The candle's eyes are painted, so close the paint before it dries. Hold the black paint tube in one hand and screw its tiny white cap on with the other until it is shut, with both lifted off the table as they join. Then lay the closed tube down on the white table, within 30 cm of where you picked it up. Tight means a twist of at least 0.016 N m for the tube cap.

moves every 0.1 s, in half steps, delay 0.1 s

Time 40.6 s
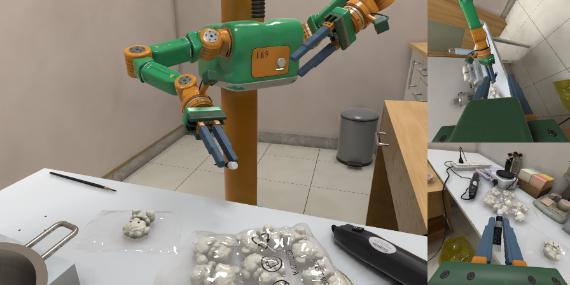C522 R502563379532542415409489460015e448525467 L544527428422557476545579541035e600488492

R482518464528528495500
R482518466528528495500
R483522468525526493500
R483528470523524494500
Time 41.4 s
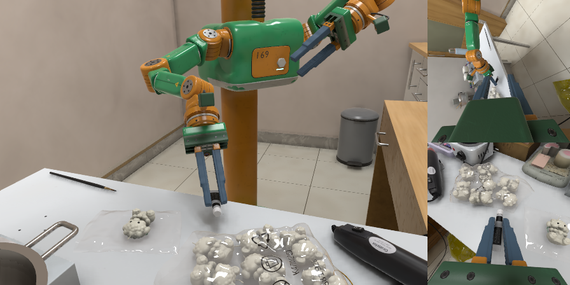C522 R496576367512567427401505489015e462533454 L544527428422557476545579542035e600487493

hold
R500498504
hold
R500506502
R500516502 L500500504
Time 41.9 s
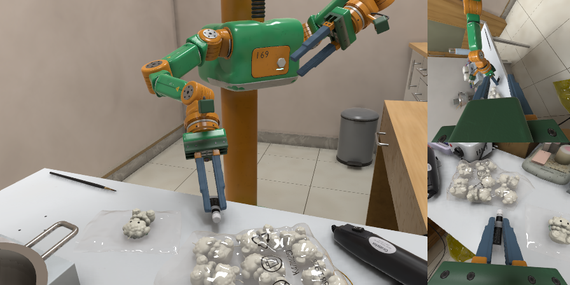C522 R496578366512567427401505489015e462534454 L544527428421557476545579541035e601488493

R500524502
R500524502
R500516502
hold
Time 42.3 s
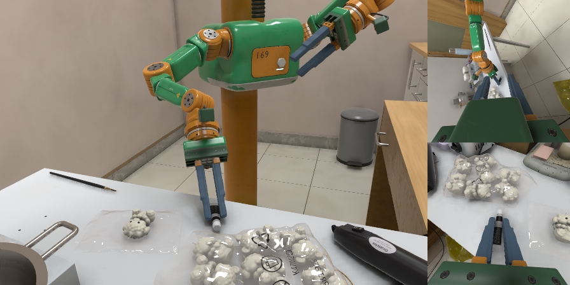C522 R496582366512567427401505489015e463535454 L544527428421557476545579541035e601487493

hold
hold
R500502502500500500519
hold
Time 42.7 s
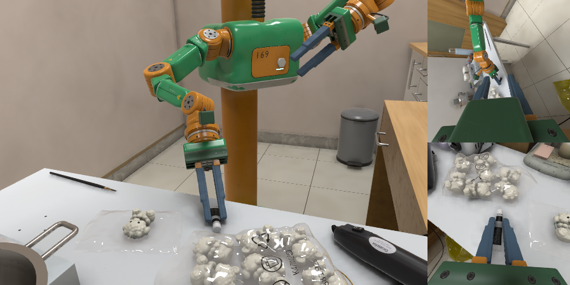C522 R496583366512567426401505489015e463536454 L544527428421557476545579541035e600488492

hold
R498500502
R497488508
R496466519
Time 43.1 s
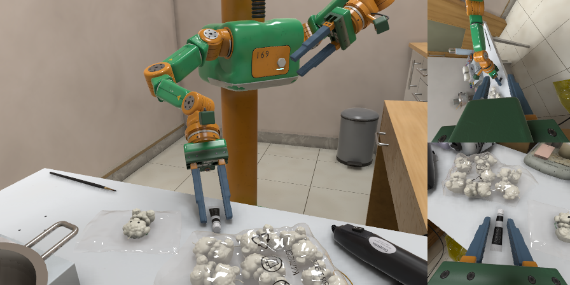C522 R496583366512567427401505489034e463535455 L544527428421557476545579541035e600488492

R497440526
R497426534
R497424534
R497432532
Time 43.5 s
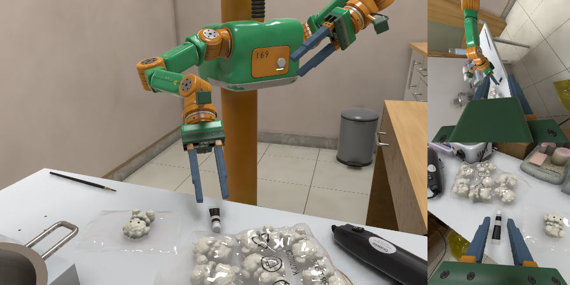C522 R494573371511567426401505489034e458531457 L544527428421557476545579541035e601487493

R498450522
R499476512
R500492504
hold
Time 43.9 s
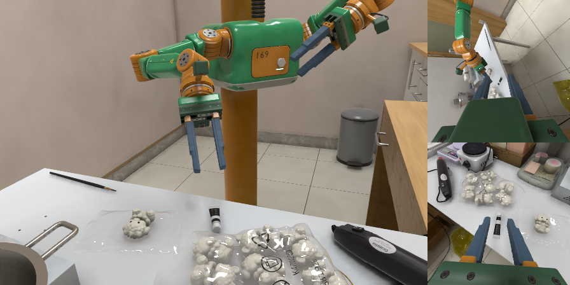C522 R494563376512567426401505489034e455527459 L544527428421557476545579541035e601488492

hold
hold
hold
hold
